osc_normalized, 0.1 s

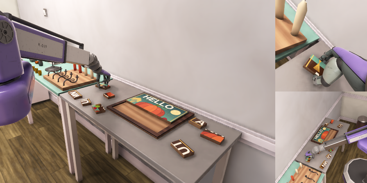R 512 631 749, 0 0 -100, 83 55 0, 49, tips 15 15 122, 24 81 123, 6 79 123, -8 31 78, -18 32 70. Base. Camera 230 -632 1258, 36 84 -40, 92 -39 2

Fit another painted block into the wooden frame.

[0.000, 0.000, 0.000, 0.000, 0.000, 0.000, -0.13, 0.000, -0.009, 0.000, 0.000, -0.007, 0.000, 0.000, 0.000, 0.000, 0.000, 0.000, 0.000, 0.000, 0.000, 0.000, 0.000, 0.000, 0.000]
